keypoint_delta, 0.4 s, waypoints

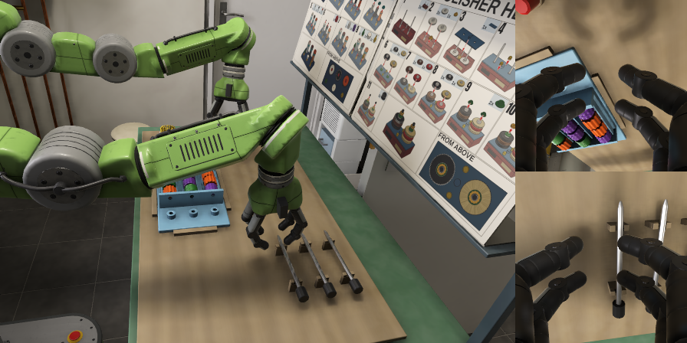R 77 489 533, 10 99 14, 96 -13 23, 29, tips 18 -23 147, 18 22 147, -18 23 147, -18 -23 146. L -41 472 918, -4 97 -25, 99 0 -16, 28, tips 18 22 147, 18 -22 146, -18 -22 147, -18 22 146. Base. Camera 582, 5 54 84, 100 -9 0

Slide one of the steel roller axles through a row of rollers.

R541513442513504475521498477t500500500i500499500m500499500r500500500 L500500500496500500504500498i500500500m500500500r500500500 B500500500
